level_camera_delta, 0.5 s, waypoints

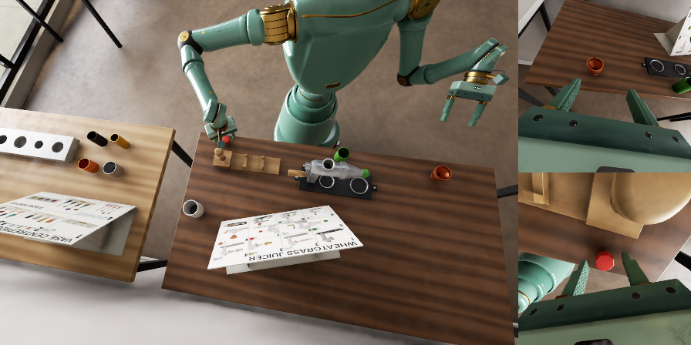R -190 922 430, -1 100 0, -94 -1 -35, 57. L 647 779 413, -20 57 -79, -97 1 25, 80. Base. Camera 949, -5 96 29, 100 5 0

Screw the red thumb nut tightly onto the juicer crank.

R499506501500500500460 L500500500 B500500500
